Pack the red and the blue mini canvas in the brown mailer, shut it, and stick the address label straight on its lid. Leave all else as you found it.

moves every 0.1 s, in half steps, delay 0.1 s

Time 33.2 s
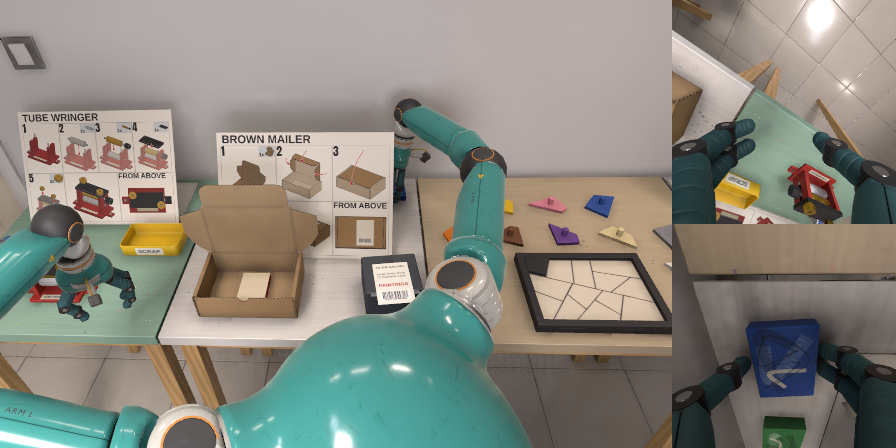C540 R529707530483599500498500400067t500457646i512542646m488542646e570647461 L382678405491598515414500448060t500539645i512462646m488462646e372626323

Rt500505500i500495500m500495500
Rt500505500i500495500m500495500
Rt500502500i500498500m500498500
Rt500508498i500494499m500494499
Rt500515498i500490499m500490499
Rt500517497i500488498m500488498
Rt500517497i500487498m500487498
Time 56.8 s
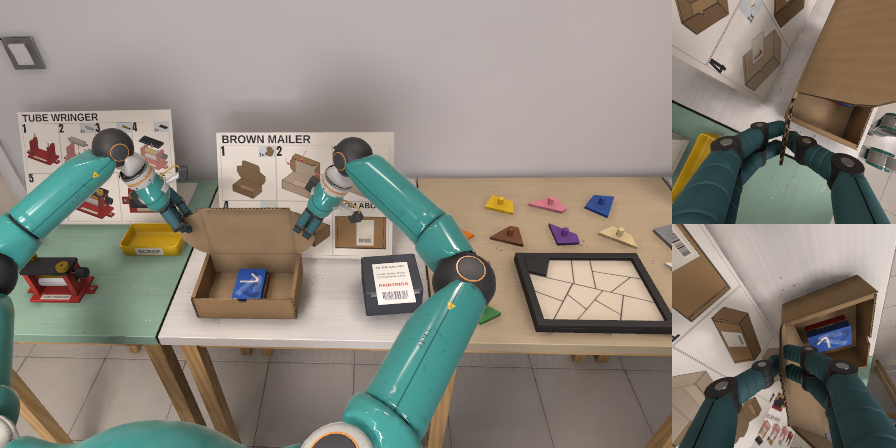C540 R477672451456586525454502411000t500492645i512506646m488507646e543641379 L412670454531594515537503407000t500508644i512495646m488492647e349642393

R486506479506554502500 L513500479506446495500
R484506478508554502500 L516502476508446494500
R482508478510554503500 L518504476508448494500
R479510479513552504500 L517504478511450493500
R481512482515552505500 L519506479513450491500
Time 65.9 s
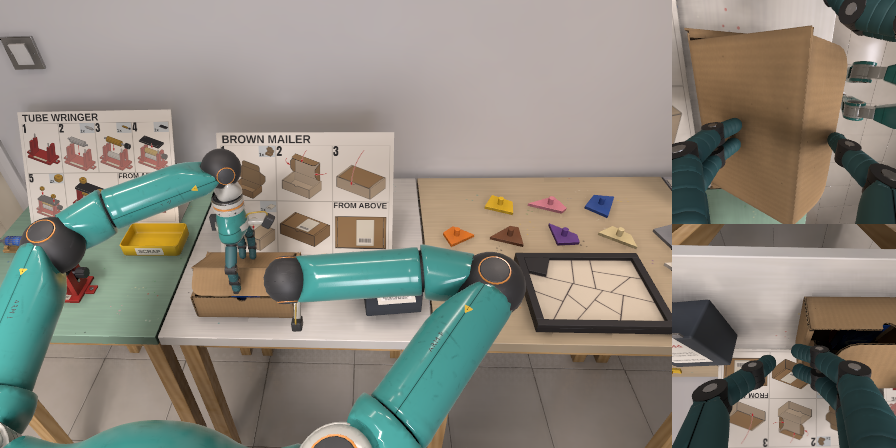C540 R477682418501576565400501500016t500483645i512516647m488516646e551634371 L444681430500599490495490401097t500558645i512446647m488443647e381631397

L501504504498500501500t500508498i500495500m500499500
L499504504i500501500m500503501
L499504504498500499500m500503501
L501502504498500499500t500500501
L501502504t500498501m500502500
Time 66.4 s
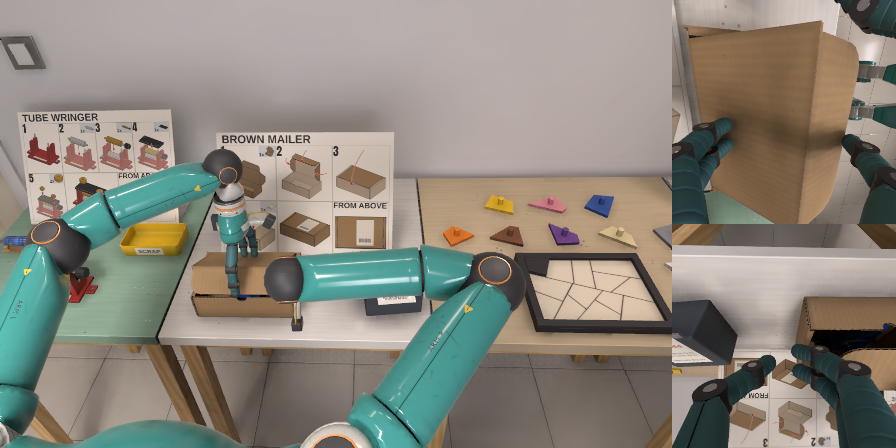C540 R477682418501576565400501500016t500483645i512516647m488516646e551634371 L444682431500599488495488401113t500569643i512439646m488439647e382632397

L501504504498500501500t500493503i500503501
Lt500488503i500505501m500504501
L499504502498500499500
hold
Lt500494501
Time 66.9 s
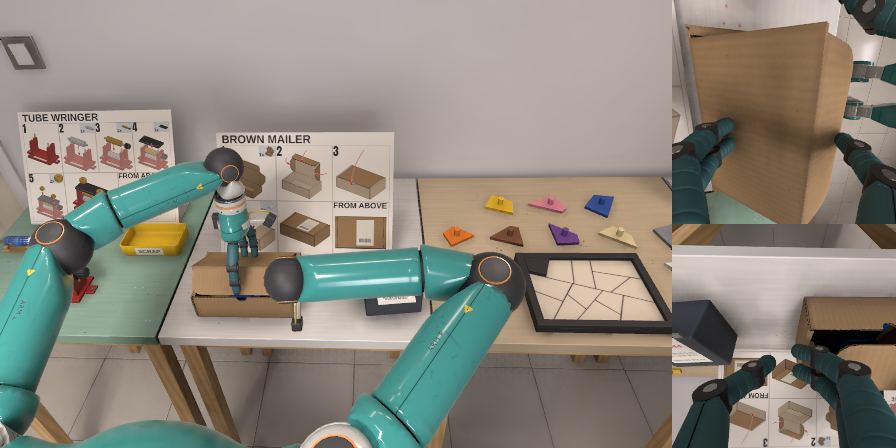C540 R477682418501576565400501500016t500483645i512516647m488516646e551634371 L444682432499599487495487401103t500561646i512441647m488441647e383633397

L500504500m500503501
Li500504500
Lt500495500i500505500m500504500
Lt500497500i500504500m500503500
Lt500498500i500503501m500502500
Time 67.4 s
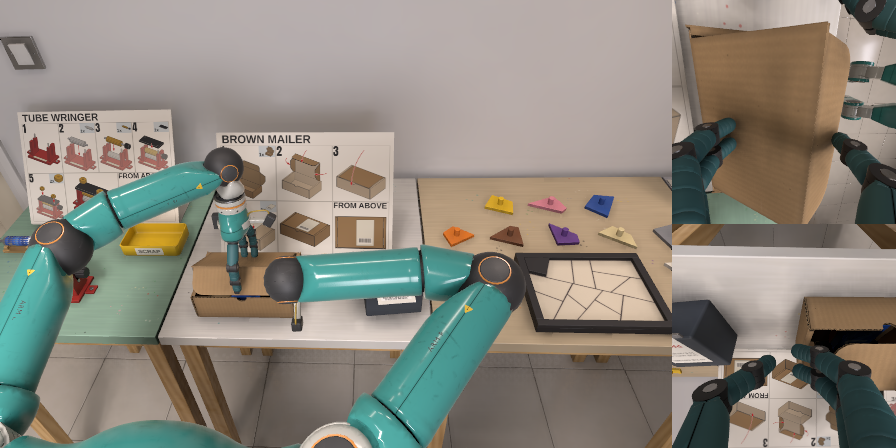C540 R477682418501576565400501500016t500483645i512516647m488516646e551634371 L444682432499599487495487401100t500559646i512443646m488442647e383633397

Lt500499500
Li500502500
L497504503500500500500t500499500i500501500m500501500
L493504504502498501500t500500499i500504500m500504500
L493504504504498501500i500501500m500499500
L494504505504500499500t500493501i500505501m500504501
L497506503506500500500
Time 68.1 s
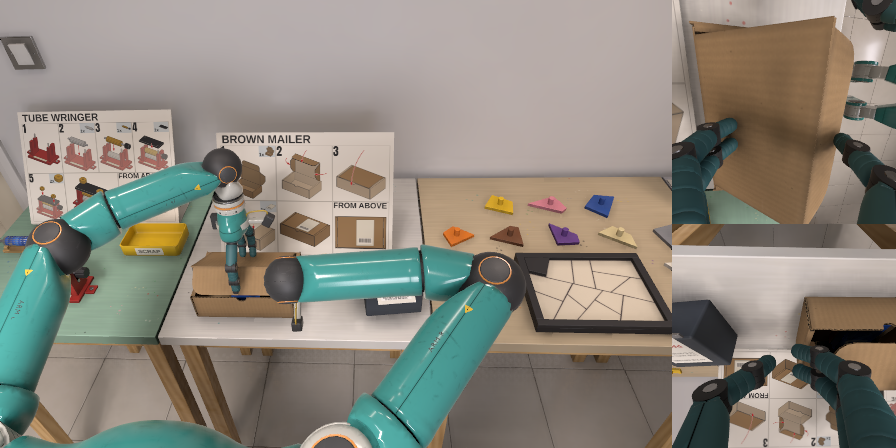C540 R477682418501576565400501500016t500483645i512516647m488516646e551634371 L443682433499599489496489401101t500561645i512444646m488442647e382633397

L499506504506500500500t500492501
L499504502506500500500i500504500
L499506502506500500500m500503500
L499506504506500500500t500495500m500503500
L499504504504500499500t500495500i500503500m500503500
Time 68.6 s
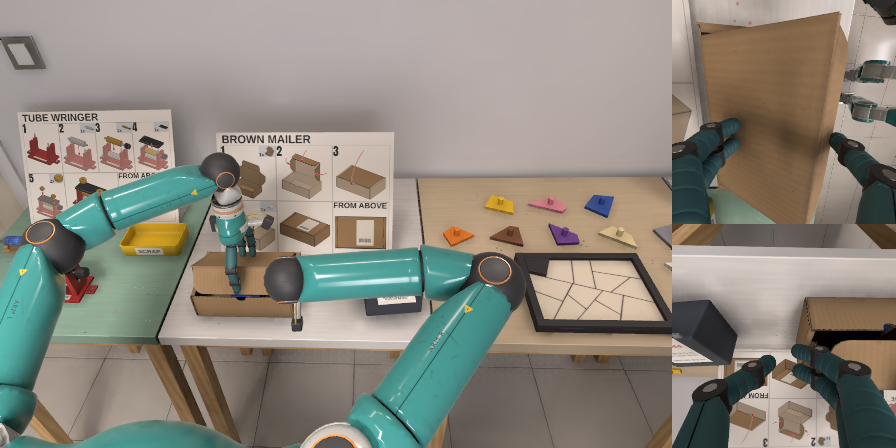C540 R477682418501576565400501500016t500483645i512516647m488516646e551634371 L443683434500600495496495400092t500556646i512447647m488445647e380632397

L499504502504500499500t500494500i500504500m500503500
L499504504504500499500m500504500
L499506504506500500500t500494500i500504500
Li500504500m500504500
L501504504504500501500t500494500i500504500m500504500
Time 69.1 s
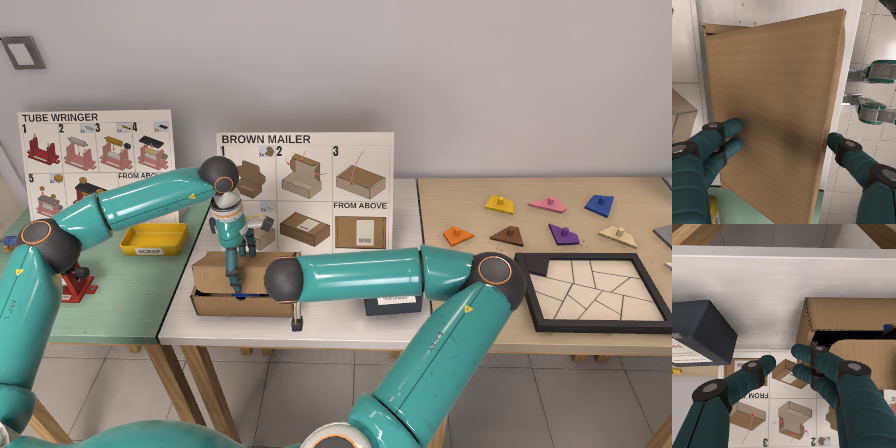C540 R477682418501576565400501500016t500483645i512516647m488516646e551634371 L443684434500600499496499400087t500553645i512450646m488448647e378632397

L500504506504500501500i500504500m500504500
L501504504504500499500t500493500i500504500m500504500
L499504504504500499500
L499504504504500499500i500504500m500503500
L501504504504500499500t500494500i500504500m500504500
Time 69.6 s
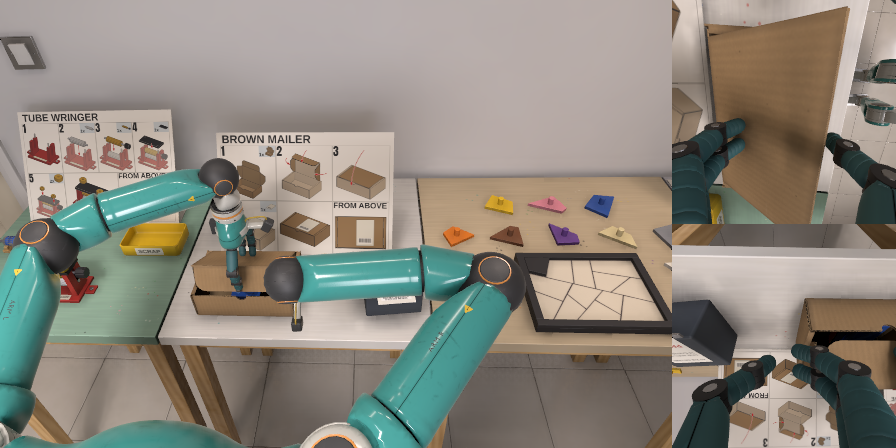C540 R477682418501576565400501500016t500483645i512516647m488516646e551634371 L443684435500600503496503400082t500550645i512452646m488451647e378632397

L500504506
L500504506t500494500i500505500m500504500
L500504506t500493500m500504500
hold
hold
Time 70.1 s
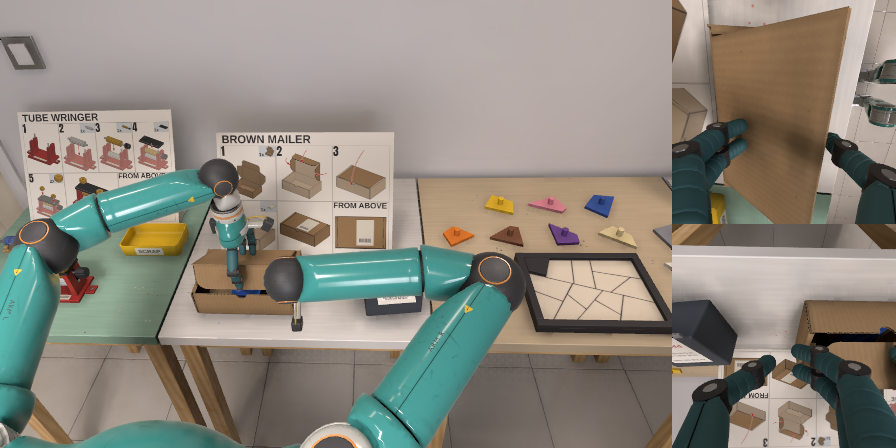C540 R477682418501576565400501500016t500483645i512516647m488516646e551634371 L443684436501600505496505400078t500549645i512455646m488453647e378632397

Lm500503500
Li500504500
hold
L499504502
L501504504
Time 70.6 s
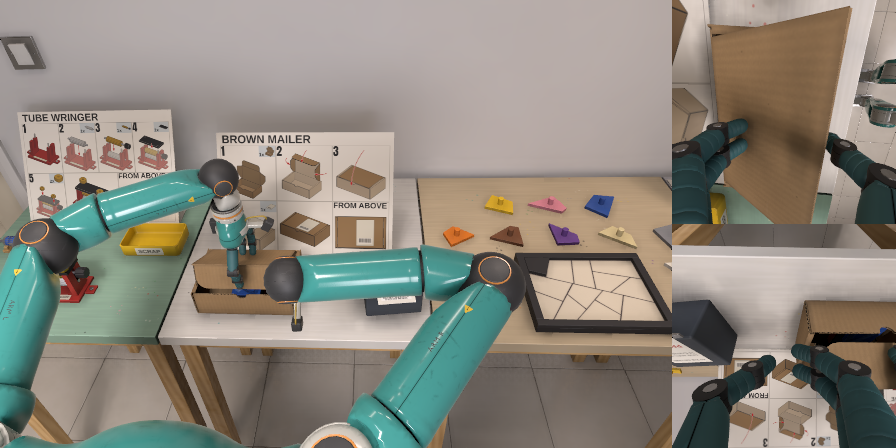C540 R477682418501576565400501500016t500483645i512516647m488516646e551634371 L443685436501600505496505400077t500548645i512455646m488454647e377632397

L500504506
L500504506t500492500i500505500m500504500
L500504506
hold
L499506504
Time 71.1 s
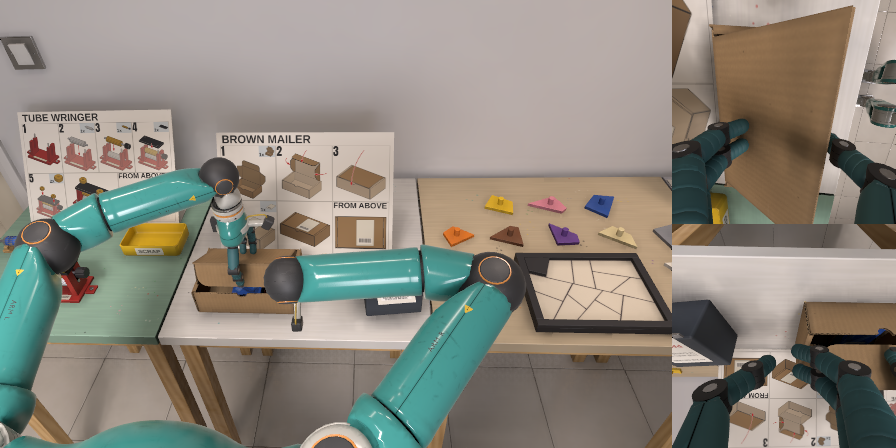C540 R477682418501576565400501500016t500483645i512516647m488516646e551634371 L443684438501600505496505400074t500547645i512457646m488455646e378632397

L499506504i500504501
hold
Li500503501
hold
L499506502499500502500
L500512500508500500500
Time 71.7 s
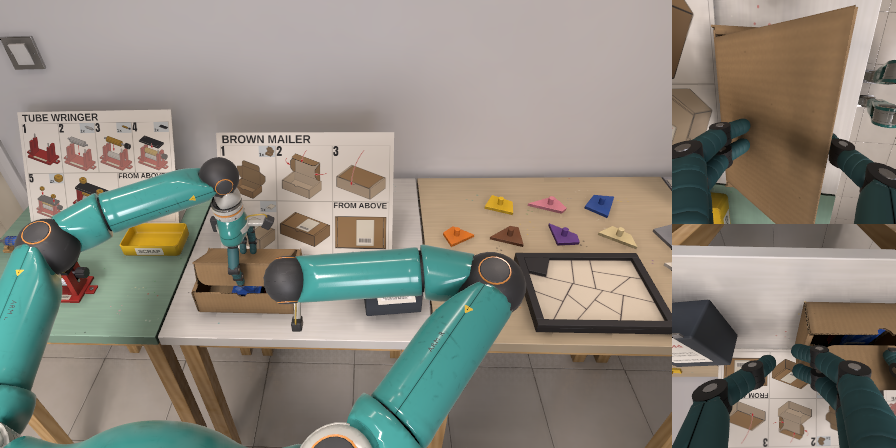C540 R477682418501576565400501500016t500483645i512516647m488516646e551634371 L443684438501600506496506400073t500546645i512457646m488456646e378632397

L499518496515500500500
L499520496517500499500
L499520496519500499500
L499522496519500499500
L501520496515500498500t500493500i500506500m500504500e486496498
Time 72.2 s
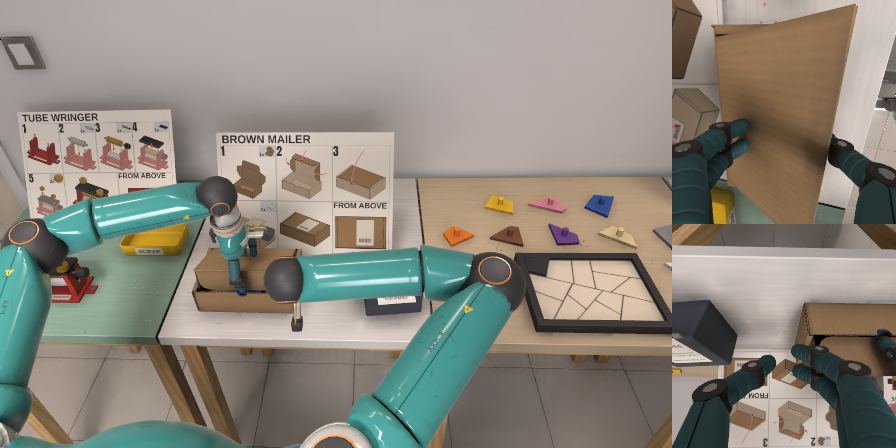C540 R477682418501576565400501500016t500483645i512516647m488516646e551634371 L443688437501598522496522402071t500545645i512457646m488456646e374631397

L501514498509500498500e492494498
R499502502
Lt500495500i500505500
Lt500497500i500504500m500503500
R506500502503496497500t500497500i500503500m500503500 Lt500498500i500503500m500502500
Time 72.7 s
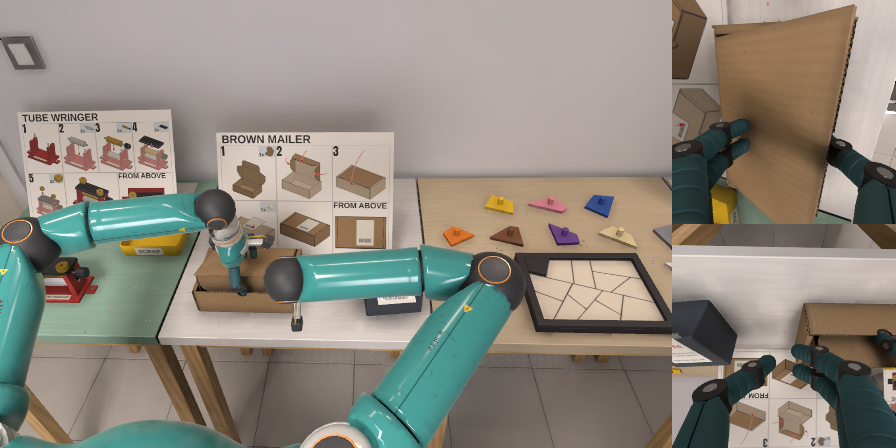C540 R477682418501576565400501500016t500483645i512516647m488516646e551634371 L443690437502596528496528404070t500544645i512457646m488457646e371630396

R525498506508480488500 L498504499496500501500t500499500i500501500m500501500
R546496508511464476500i500503500 L497504497491502502500t500501500i500499500m500499500
R554494508515458471500 L497504495489502501500t500502500i500498500m500498500
R554492508518456470500 L497506495487502500500t500503500i500497500m500497500
R553494510518458468500 L495506494485500502500t500503500i500497500m500497500
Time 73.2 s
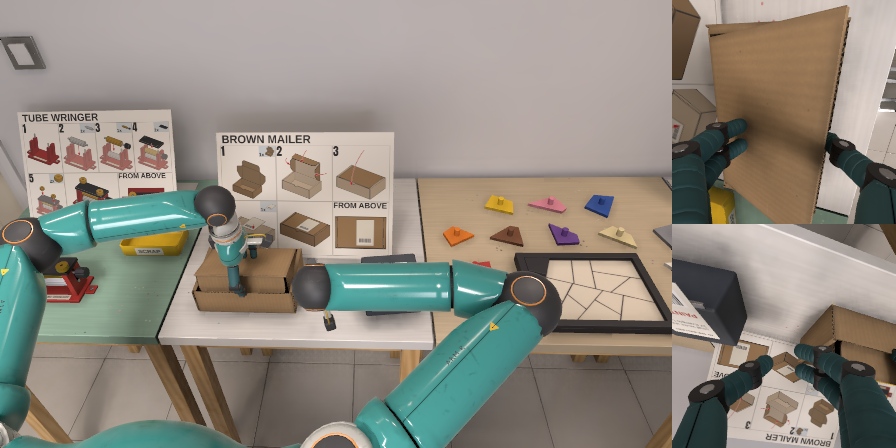C540 R486681420495569573406521475022t500480645i512519647m488519646e560634361 L443689436502597524495524403078t500548645i512453646m488453646e371630396

R553496510519460466500 L495506494480500502500t500504500i500496500m500495500
R555496511519462466500 L498506493476500503500i500497501m500497501
R555494511521462465500 L497502495476500503500t500502500i500498501m500498501
R553494510521464465500 L498484499481500501500
R553494510522464463500 L499468498485500500500i500501501m500501501
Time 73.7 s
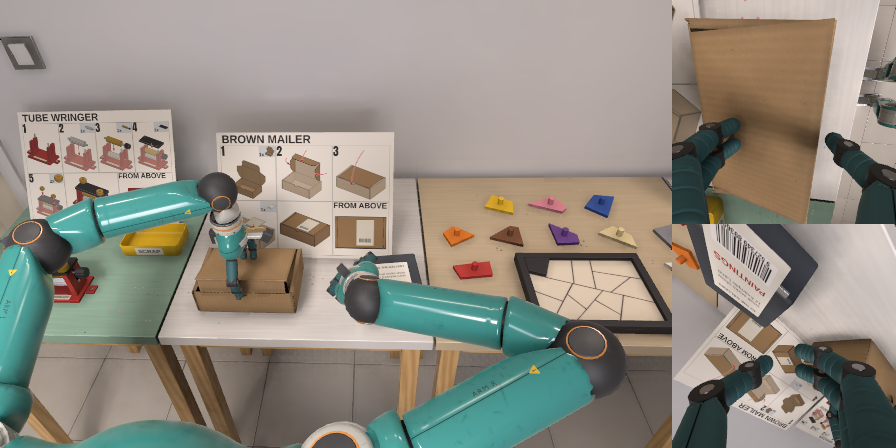C540 R501679423487557582433555451022t500480645i512519647m488519646e571634339 L442688434500600508494508400088t500552645i512447646m488446646e374632397

R553492510524466463500 L500460479491500502500i500502500m500502500
R556494509526468462500 L498468460496500501500m500503500
R556494509526470462500 L497482449
R553494510524472461500 L497498449
R553494510527474460500 L500522466
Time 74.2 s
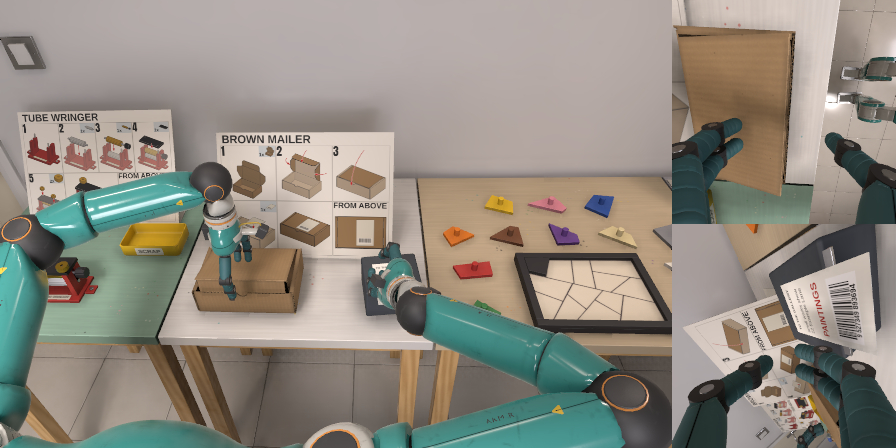C540 R516677425479543588474584453022t500480645i512519647m488519646e575633320 L442681425500600502494502400086t500552645i512449647m488449647e373628396

R549494511526476464500 L501540484
R534496506516484476500e501504477 L500542492
R518498503508492488500 L499536496e497512503
L499532498e499508502
L499528498
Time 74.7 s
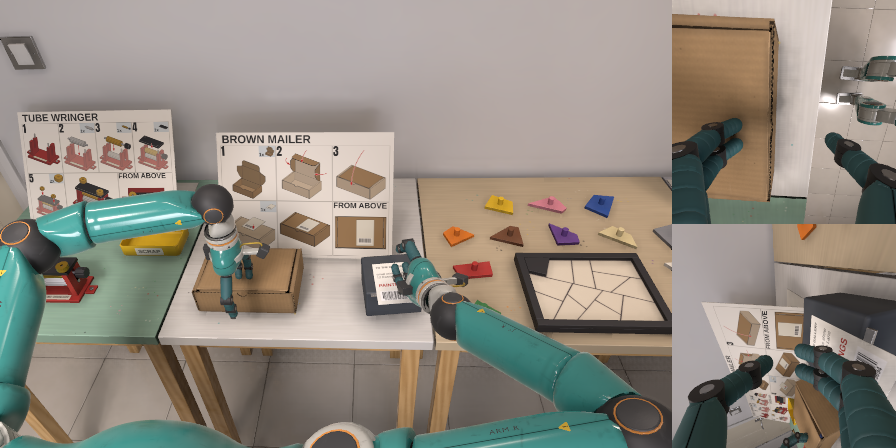C540 R525675427474534590502594466022t500480645i512519647m488519646e575633312 L441690421500600503494503400086t500552645i512449647m488449646e370631396

R500500500500500500500 L499518498
R500500500
hold
Li500502501m500503501
R499500502
Li500503501m500504501
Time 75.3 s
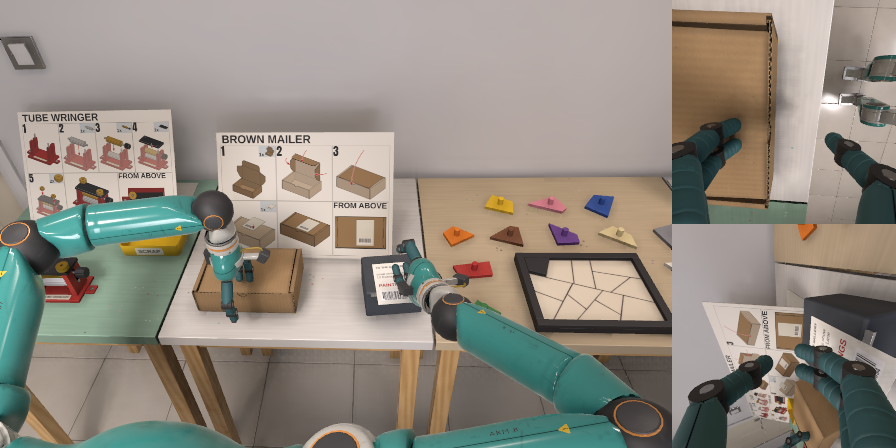C540 R525675427474534591502594466022t500480645i512519647m488519646e575633312 L441691421500600504494504400087t500552645i512448646m488448646e370632396

L500496500t500492500i500510500m500511500
L500470500t500497500i500503500m500504500
L499444502t500489500i500508500m500508500
L500434500t500481498i500514499m500514499
L500454500t500501500i500504500m500504500
L500482500t500503500i500502500m500502500
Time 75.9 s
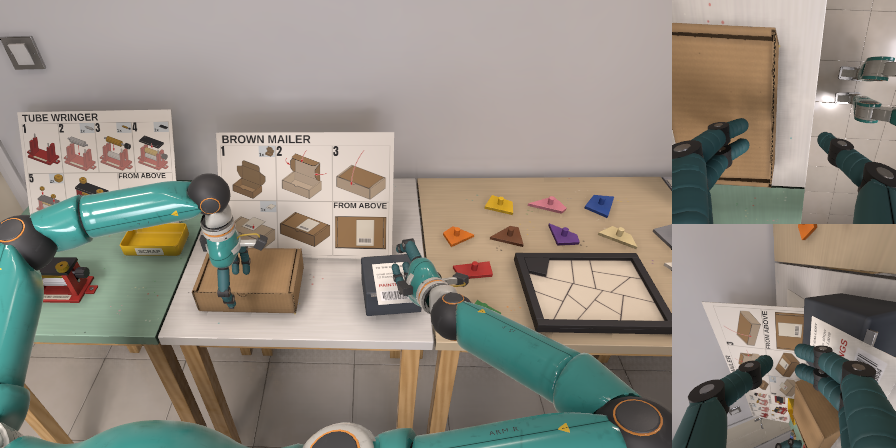C540 R525675427474534591502594466022t500480645i512519647m488519646e575633312 L441682421500600502494502400065t500540645i512458646m488458646e371628395

Lt500505501
Lt500499500
hold
B495500500
B482501500
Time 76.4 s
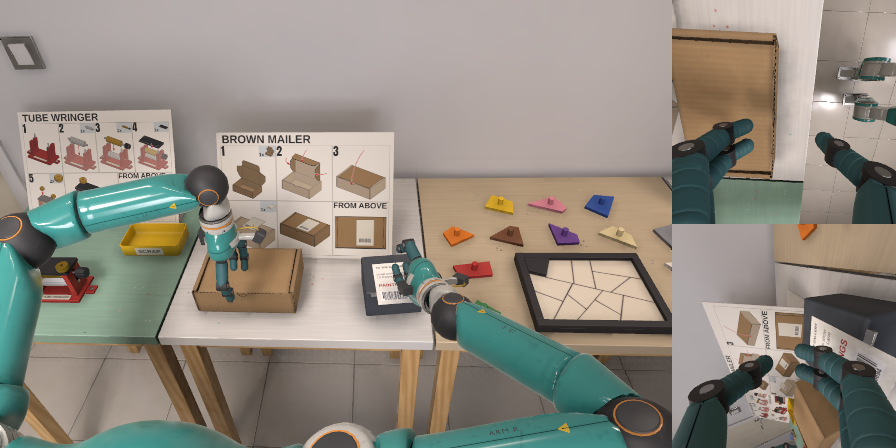C540 R525675427474534590502594466022t500480645i512519647m488519646e575633312 L441679421500600502494502400064t500541645i512460646m488461646e371627395

L501498496 B466503500
B455504500
B452504500
B459504500
B474503500
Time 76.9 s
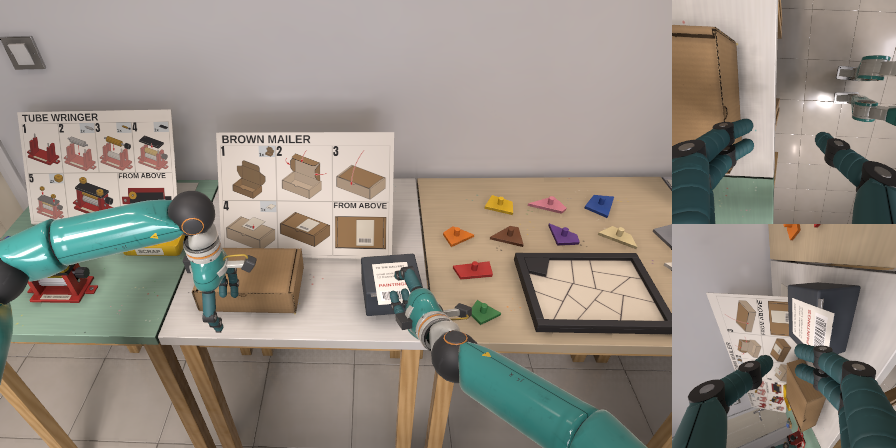C540 R522675406474533591502594466022t500480645i512519647m488519646e573633294 L439679400500600502494502400064t500541645i512460646m488461646e369627377

hold
L500504508
hold
hold
hold
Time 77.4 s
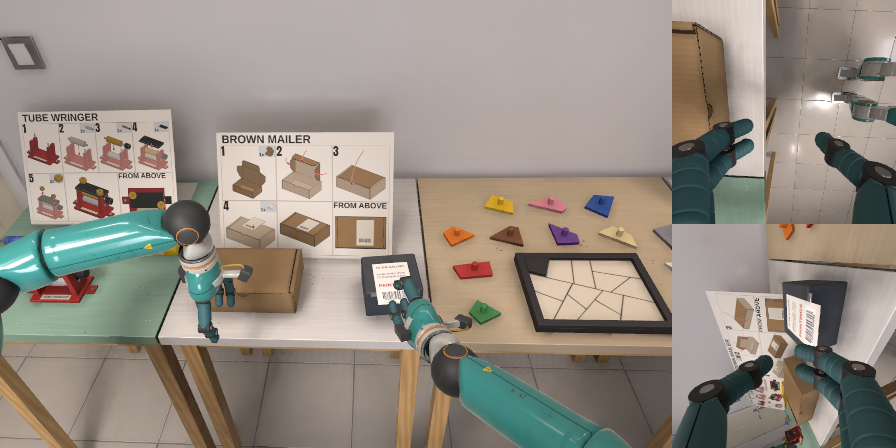C540 R522676403474534590502594465022t500480645i512519647m488519646e572633288 L438679397500600502494502400064t500541645i512460646m488461646e368627370

hold
hold
hold
hold
R503524505
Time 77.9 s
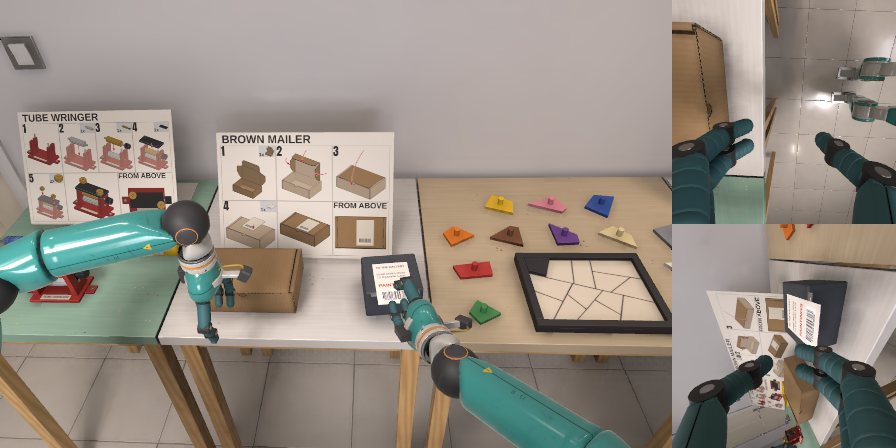C540 R522675403474534590502594466022t500480645i512519647m488519646e572633288 L438679397500600502494502400064t500541645i512460646m488461646e368627371

R505550512
R504560514500498500500
R504558514502498501500t500503500i500497500m500497500
R502544520t500503499i500498499m500499500
R500528529t500509497i500492498m500494498
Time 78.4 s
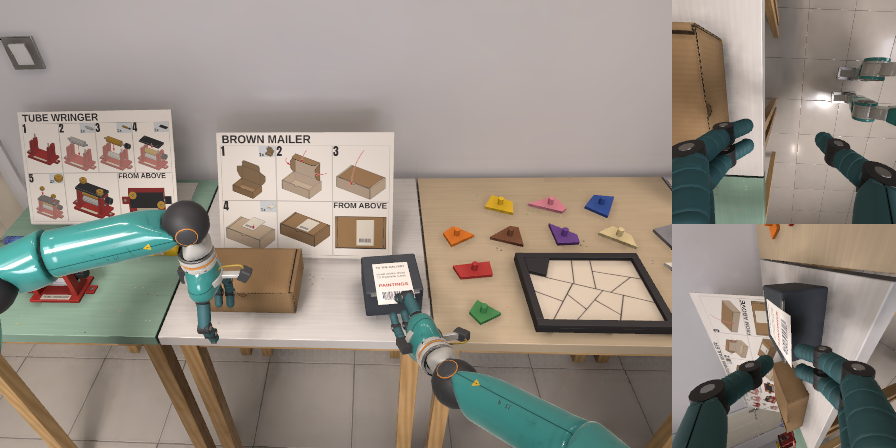C540 R523689406473533590502594466019t500481645i512518647m488518646e572636294 L438679397500600502494502400064t500541645i512460646m488461646e368627370

R500516535t500501500i500499500m500499500
R500508535t500506498i500495499m500495499
R499502523t500497502i500502501m500500501
Rt500502500i500498500m500499500
Rt500497502i500502501m500502501
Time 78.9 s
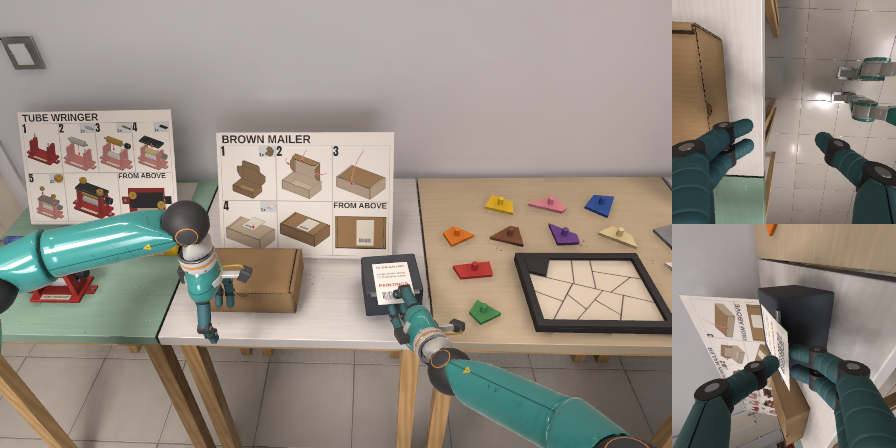C540 R522692414473533590502594466011t500486644i512514646m488514646e572637303 L438679397500600502494502400064t500541645i512460646m488461646e368627370

Rt500498501m500501501
Rt500502501i500497501m500498501
Rt500504500m500496500
Rt500505500i500495500m500495500
Rt500505500i500494500m500495500
Rt500505500i500494500m500495500
Rt500505500i500494500m500495500
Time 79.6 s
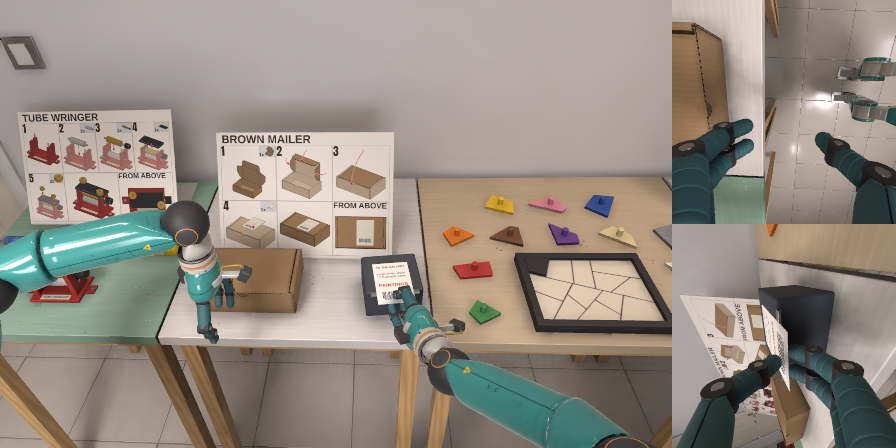C540 R522691413473533590502594466004t500489645i512510647m488511647e572637303 L438679397500600502494502400064t500541645i512460646m488461646e368627370

Rt500504500m500495500
Rt500503498i500497498m500498499
Rt500508496i500494497m500495497
Rt500512493i500490494m500492495
Rm500491496
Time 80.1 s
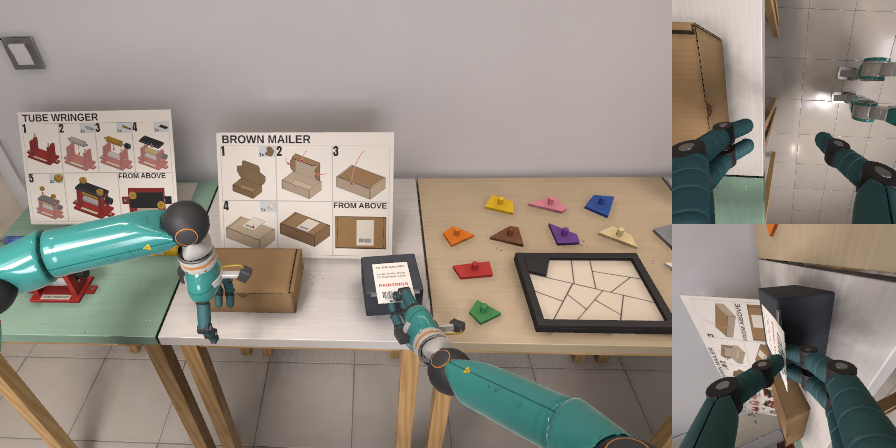C540 R522691413473533590502594466000t500492645i512506647m488508647e572637303 L438679397500600502494502400064t500541645i512460646m488461646e368627370

R499500498t500512494i500490496 L500498508501496498500t500496500i500504500m500504500
R502492488 L497494545506476487500t500495500i500505500m500505500
R500482479 L493490584510456474500t500495500i500505500
R499468475i500490495m500491496 L490488601509446469500t500495500i500505500m500505500
R502454480 L491488604508444467500t500495500i500505500m500505500
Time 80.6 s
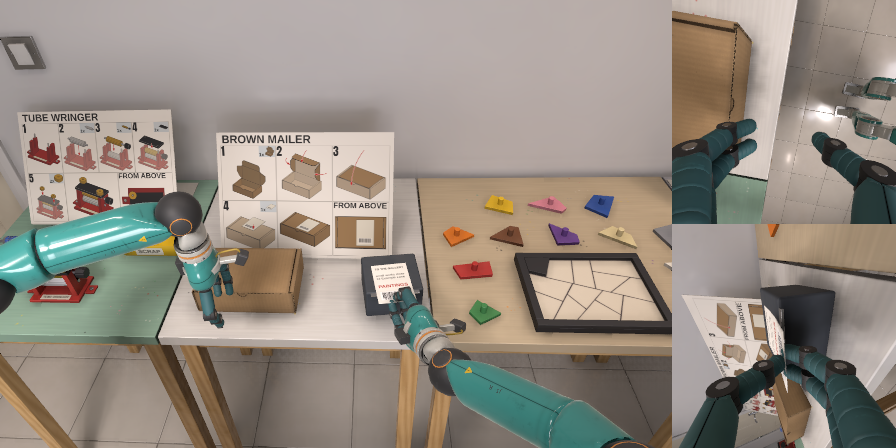C540 R522690412473533590502594466000t500494645i512505647m488507646e572637301 L438678407509599506512505401056t500537645i512464646m488464646e365628371

R496444486 L493490606507446464500t500495500i500505500m500505500
R485440493498500499500 L491490606505448464500t500495500i500505500m500505500
R454450507 L490490608501448461500t500495500i500505500m500505500e499518504
R425466519498502499500 L491490604500450460500t500495500i500505500m500505500e508518507
R410476527496504499500 L493492600496452459500t500495500i500505500m500504500
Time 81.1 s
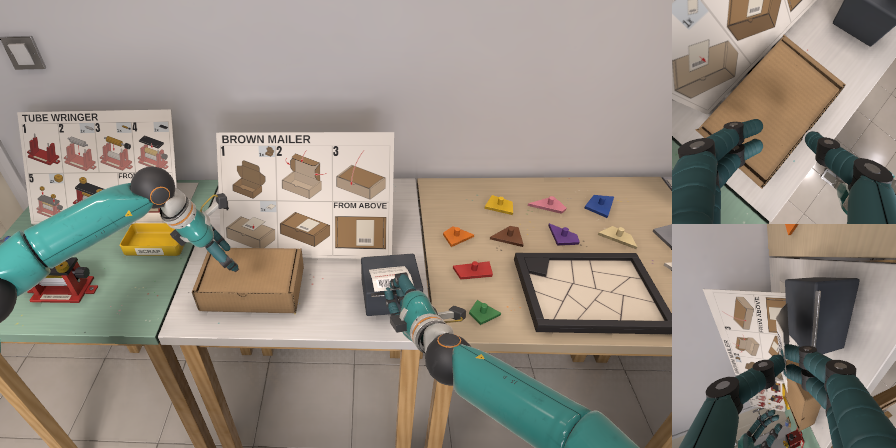C540 R518676409473534590502594466000t500494645i512505647m488507646e572634296 L436674436535591521560496420042t500530646i512471647m488471646e363634372

R405480530496506499500 L495494593495458461500t500495500i500505500m500504500
R400484532e468498605 L497496558497474476500t500495500i500505500m500504500
R402488533498504501500e457494606 L501498519500490492500t500495500i500505500m500504500
R404492534498506499500e449494606 L502498501t500495500i500505500m500504500
R402500533498506499500 Lt500495500i500505500m500504500
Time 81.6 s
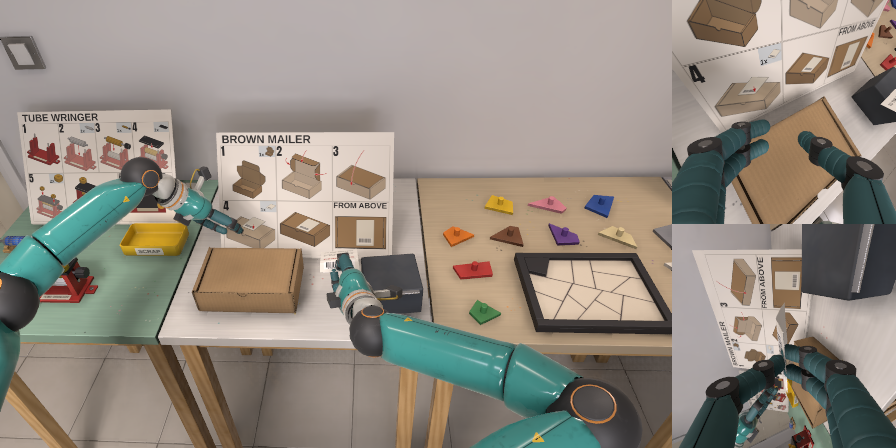C540 R492670417477536590501593463000t500494645i512505647m488507646e565634322 L436673455550581531577475441028t500522645i512478647m488477646e368639374

R402506533498504499500 Lt500495500i500505500m500504500
R402510535498504499500 Lt500495500i500505500m500504500
R404516534498504499500 Lt500495500i500505500m500504500
R404522534498504499500e412510578 Lt500495500i500505500m500504500
R409530533498504499500e408512568 Lt500495500i500505500m500504500
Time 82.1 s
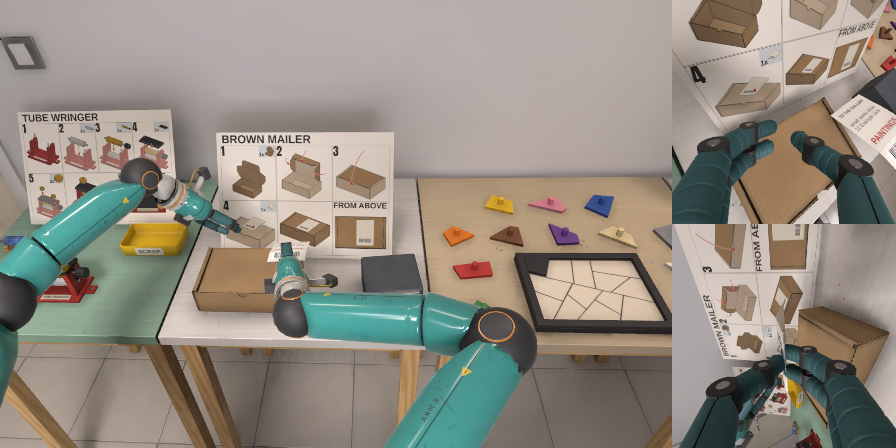C540 R465673427481539590499592461000t500494645i512505647m488507646e545636349 L436672455550581532577475442014t500515645i512485647m488483646e368639374

R415530531500504500500 Lt500495500i500505500m500504500
R449520518 Lt500495500i500505500m500504500
Lt500495500i500505500m500504500
R501500498 Lt500496500i500505500m500504500
Lm500504500
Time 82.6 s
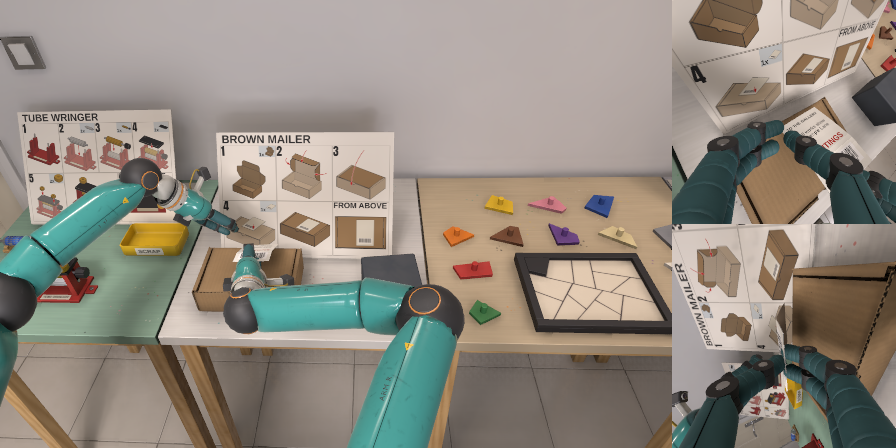C540 R448679433484539590498592460000t500494645i512505647m488507646e528639361 L436672455550581532577475441000t500507645i512492647m488489646e368639374

R498502499 L502502501m500504500
R495510496500502500500 L523512499m500505500
R492520493500504500500 L546524493t500498499i500503499m500501500
R492524493 L555528492t500491496i500508497m500505498
R495524494500502500500 L554530493t500485492i500512494m500509495
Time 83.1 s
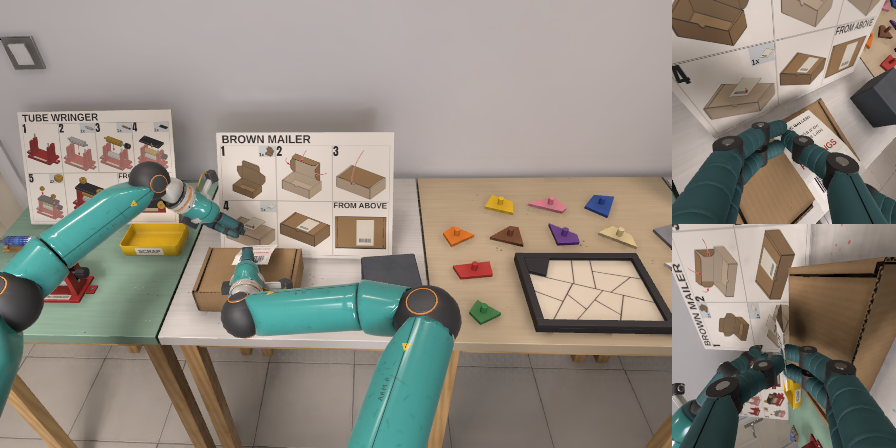C540 R447681432485539591498592460000t500494645i512505647m488507646e527640361 L441675454550581531577475441000t500506646i512495647m488494647e370640374

R497522497 L544532494t500485492i500513494m500510495
R498518499 L530534497t500492496i500507497m500505498
R500512500 L515538498t500497499i500503499m500501500
L504538499t500501500i500501500m500498501
L500530500t500501500i500500499
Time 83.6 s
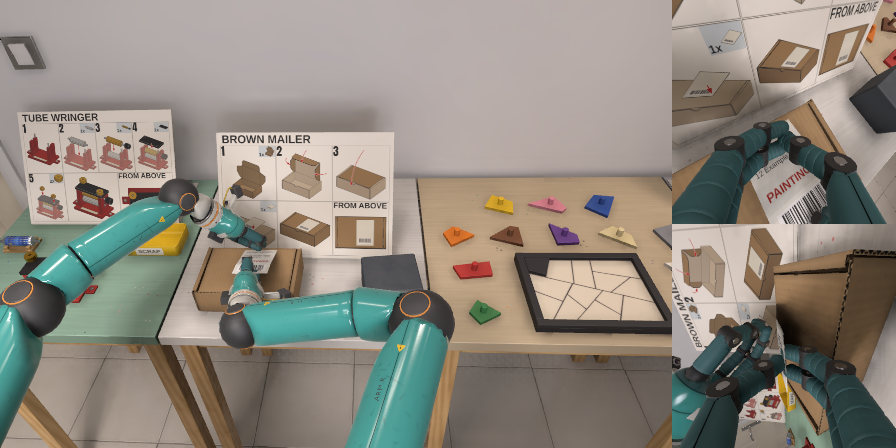C540 R446686431486539591497592460000t500494645i512505647m488507646e525644363 L451684453549581532577476442000t500502644i512497647m488495646e376644375

L500520500i500501499
L502512501t500499499m500500499
Li500502499
hold
L501506498m500499501
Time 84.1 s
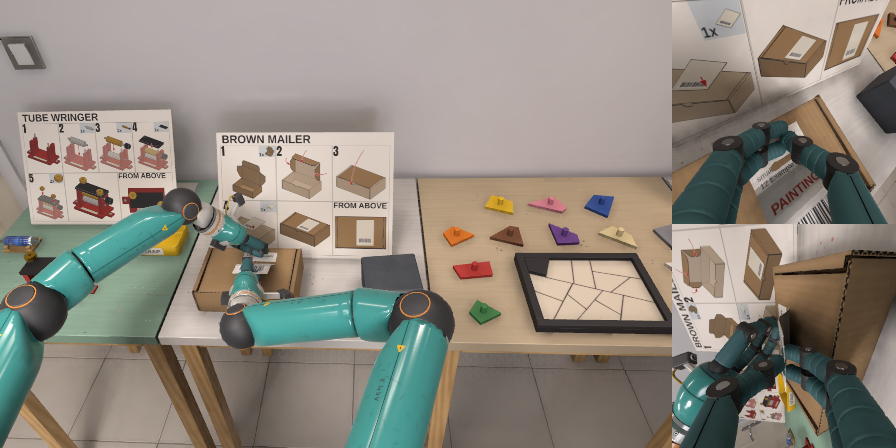C540 R446686431486539591497592460000t500494645i512506647m488506646e526644363 L451688453550581532577476442000t500504644i512496646m488495645e376646375

hold
hold
L501508498
L501510498
hold
hold
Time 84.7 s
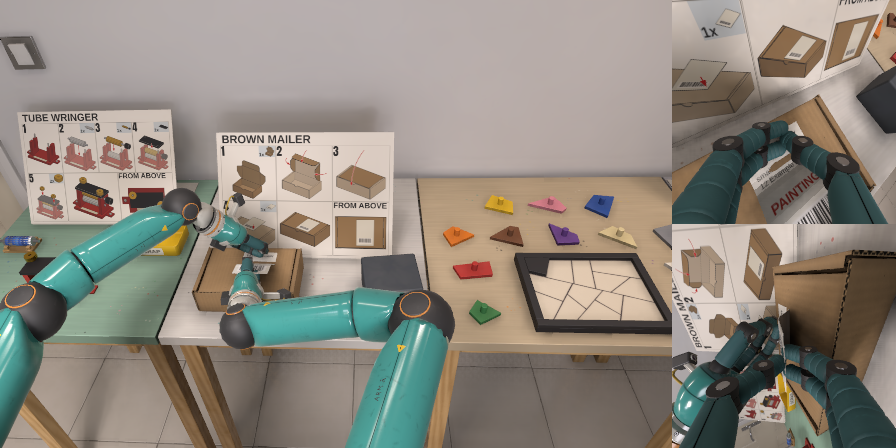C540 R446686431486539591497592460000t500494645i512506647m488506646e526644363 L451688453550581532577476442000t500504644i512496646m488495645e376647375

Rt500505498i500494497m500496498
Rt500500501i500499500m500499500 Lm500499501
Rt500498500i500502500m500502500
Rt500497500i500503500m500503500
Rt500496499i500504499m500504499
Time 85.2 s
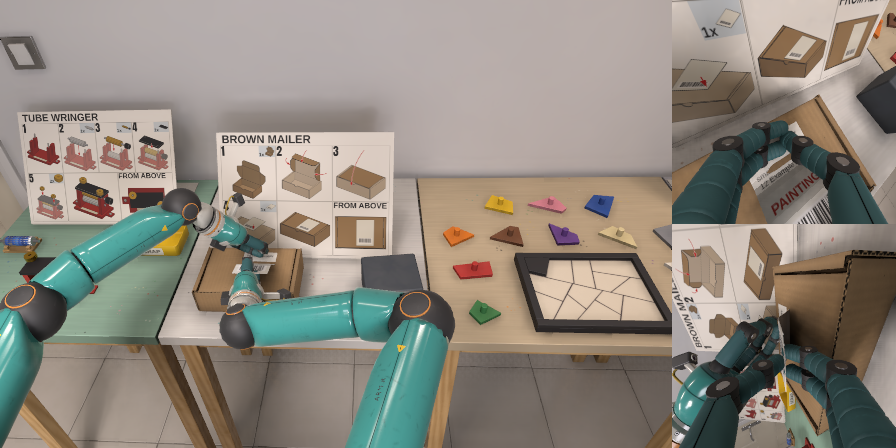C540 R446686431486539591497592460000t500492646i512506647m488508647e526644363 L451688453550581532577476442000t500504644i512496646m488495645e376647375

Rt500494500i500509500m500506500
Ri500509500 Lt500498499
Rt500496500i500508500
Rt500498500m500502500
hold
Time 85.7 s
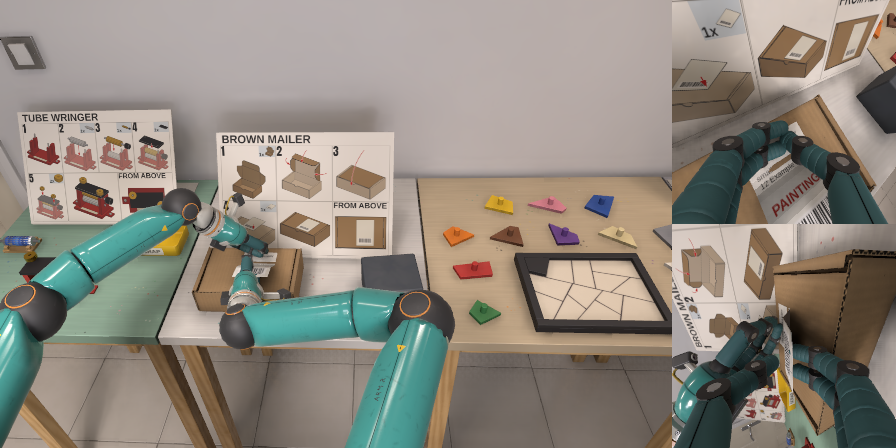C540 R446686431486539591497592460012t500486645i512514646m488515647e526644363 L451688453550581532577476442000t500504644i512496646m488496644e376647375

R500498492i500503501
R499496477i500501501 Lt500498500i500502499
R498492460t500491501i500506501m500509500
R495490448t500491500i500505500m500509499
R500486446498500501500t500491500i500505499 Lt500498499
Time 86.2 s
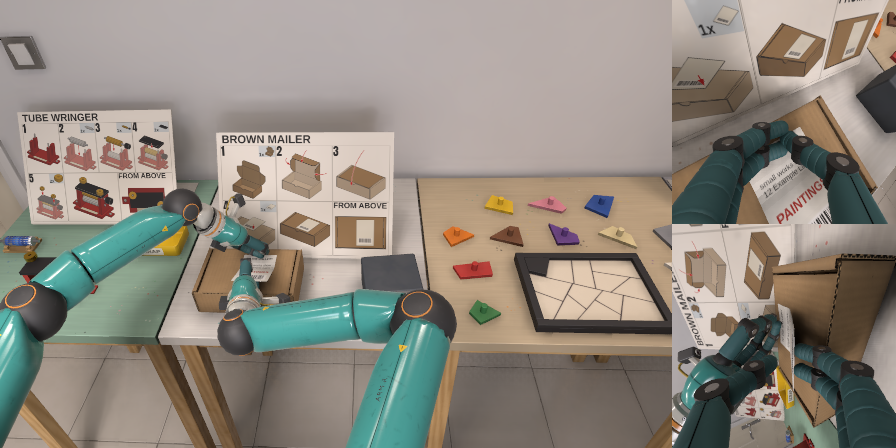C540 R446685426486539591497592460018t500483645i512519647m488518647e526643362 L451689453550581532577475441000t500505645i512496646m488497644e376647375

R506480452494502500500t500488500i500511500m500511500 L500504500
R517470463492502500500i500510500m500508500e519468485 L498498493
R527460479487500500500e533456474 L498488480
R535458488485500502500 L497488468
R536454490485500502500 L498494458
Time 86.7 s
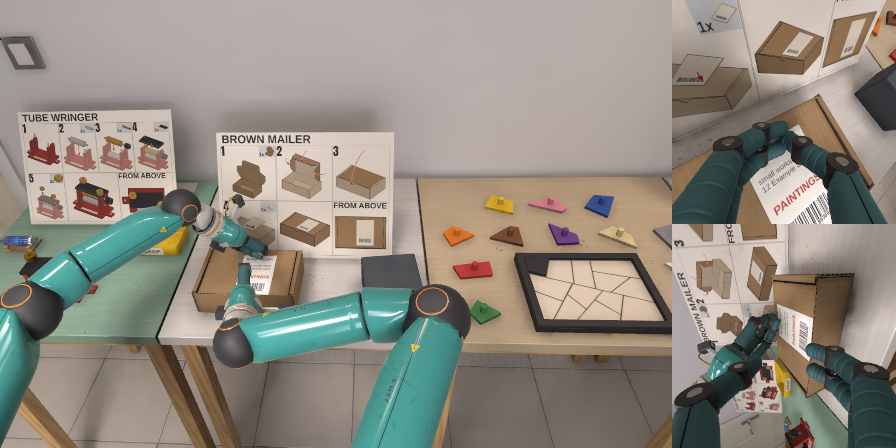C540 R450678415486545588497589454046t500468646i512531647m488531646e531636359 L451688450549581531577475442000t500504645i512496646m488495645e373646375

R536456492485500502500 L499508462
R536454492485500502500 L498516480
R531464495487500500500 L498516493
R518478497491500502500 L501510498498502499500
R509492498
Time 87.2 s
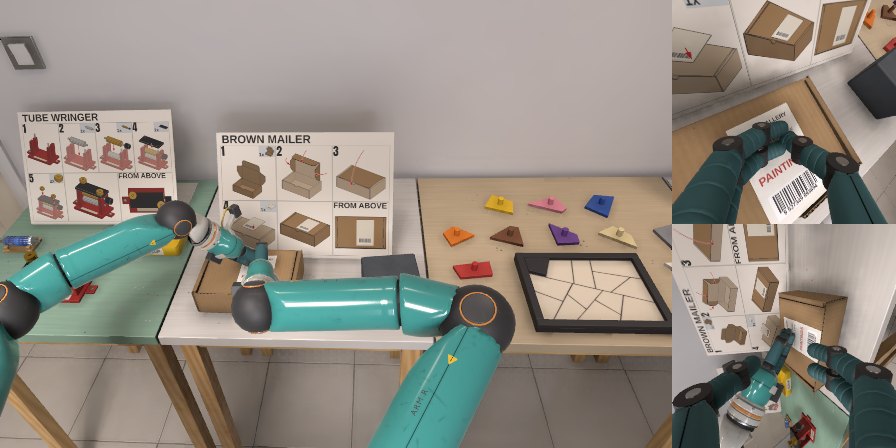C540 R459666412485556582496582443048t500467646i512532647m488532646e541628349 L450689443549581532578476442000t500504645i512496646m488495645e366644374

hold
L501508498
R499500502 L501506498m500499501
L500500494
L500490487
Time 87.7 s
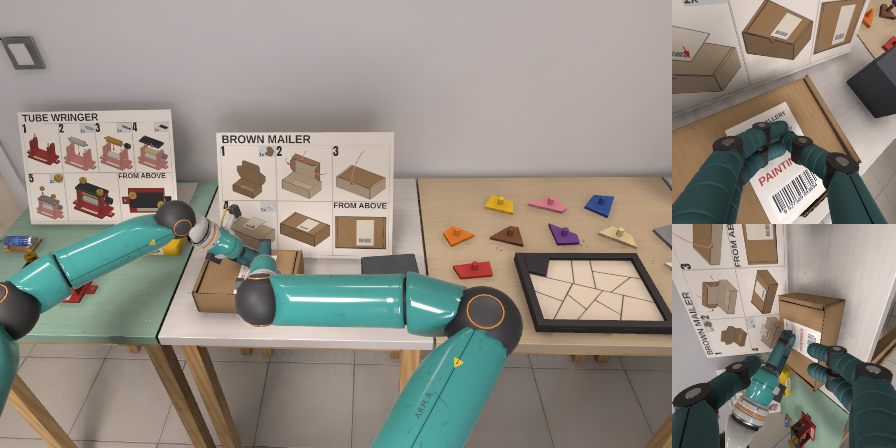C540 R460665412485557581496581442048t500467646i512532647m488532646e542627348 L450689443550581531577475441000t500504645i512496646m488495645e366645374

L499486475
L498492458
L498506458
L499516477
L500518492
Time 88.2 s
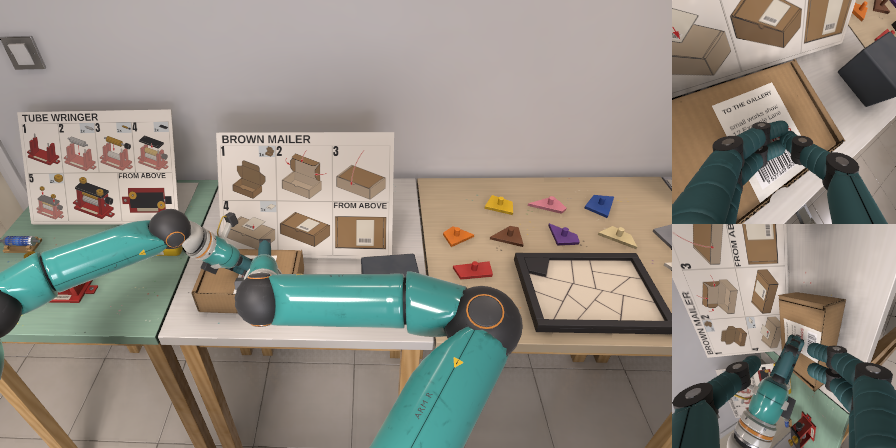C540 R460665412485557581496581442048t500467646i512532647m488532646e542627348 L450688434550581531577475441000t500504645i512496646m488495646e360642373

hold
hold
hold
L500508500
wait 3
L499500489500500500500e494490498
L499494483
